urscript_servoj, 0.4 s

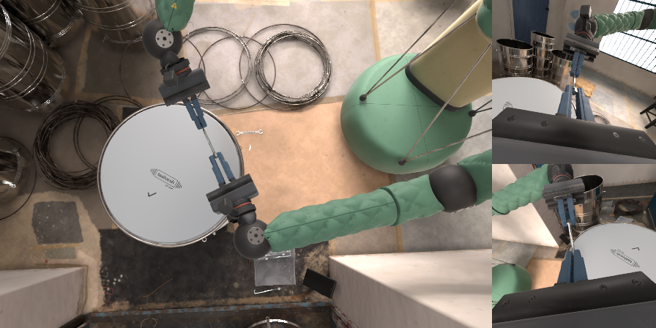R joints 53 76 -73 97 -39 43 -83, 734 -460 747, 33 78 -53, 92 -39 0, 2. L joints 40 -13 -32 60 91 -80 106, 773 -367 752, -38 -91 -16, -93 37 7, 9. Torso joints 572. Camera 827 -228 1534, -12 -10 -99, -68 74 1
servoj([0.9210, 1.3285, -1.2820, 1.6990, -0.6850, 0.7458, -1.4516]) # right
rq_move(250) # right
servoj([0.7015, -0.2199, -0.5657, 1.0470, 1.5806, -1.3901, 1.8492]) # left
rq_move(233) # left
set_torso([0.572])

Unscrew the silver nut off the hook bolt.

servoj([0.9194, 1.3293, -1.2808, 1.6987, -0.6811, 0.7454, -1.4546]) # right
rq_move(255) # right
servoj([0.7005, -0.2261, -0.5557, 1.0419, 1.5772, -1.3978, 2.7502]) # left
rq_move(240) # left
